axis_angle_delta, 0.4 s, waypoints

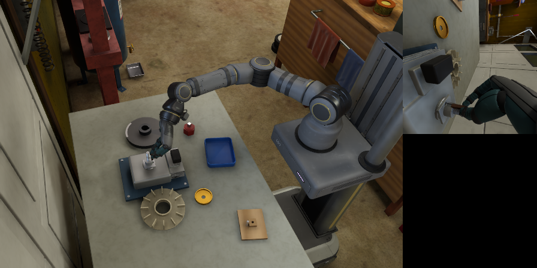R 630 -77 112, 67 0 -74, 8 99 8, 0, tips 13 32 104, 15 46 105, 5 38 53. Base. Camera 758 606 1011, -26 -60 -76, -94 34 4

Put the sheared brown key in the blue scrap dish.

position: 0.0 0.0 3.0; rotation: 0.66 -0.30 0.69 0.7; gripper: 0.0; thumb: 0.1 0.5 -0.1; index: 0.0 -0.6 -0.2; middle: 0.0 -0.1 0.1
base: 0.0 0.0 0.0
